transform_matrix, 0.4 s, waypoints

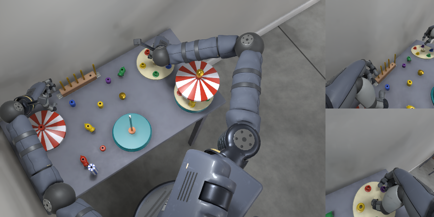R 572 -433 906, 31 10 -95, 32 -95 0, 22, tips 15 20 124, 16 70 125, 6 44 73, -10 40 65, -21 39 59. L 685 -13 988, -31 -33 -89, -73 68 0, 25, tips 16 -19 107, 17 -75 107, 6 -43 74, -10 -40 66, -21 -39 59. Base. Camera 104 154 2216, 19 -30 -94, -77 -63 4
right matrix: 0.898 0.318 0.305 0.572 0.301 -0.948 0.101 -0.433 0.321 0.001 -0.947 0.906; gripper: 0.022; thumb: 0.015 0.020 0.124; index: 0.016 0.070 0.125; middle: 0.006 0.044 0.073; ring: -0.010 0.040 0.065; little: -0.021 0.039 0.059
left matrix: -0.607 -0.732 -0.310 0.685 -0.651 0.682 -0.333 -0.013 0.455 0.000 -0.890 0.988; gripper: 0.025; thumb: 0.016 -0.019 0.107; index: 0.017 -0.075 0.107; middle: 0.006 -0.043 0.074; ring: -0.010 -0.040 0.066; little: -0.021 -0.039 0.059
base: 0.000 0.000 0.000

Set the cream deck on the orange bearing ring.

right matrix: 0.929 -0.165 0.330 0.561 -0.154 -0.986 -0.060 -0.440 0.335 0.005 -0.942 0.863; gripper: 0.026; thumb: 0.015 0.018 0.124; index: 0.015 0.075 0.125; middle: 0.006 0.044 0.075; ring: -0.010 0.040 0.067; little: -0.021 0.039 0.060
left matrix: -0.607 -0.732 -0.310 0.685 -0.651 0.682 -0.333 -0.013 0.456 0.000 -0.890 0.988; thumb: 0.016 -0.020 0.107; index: 0.017 -0.074 0.107; middle: 0.006 -0.044 0.074
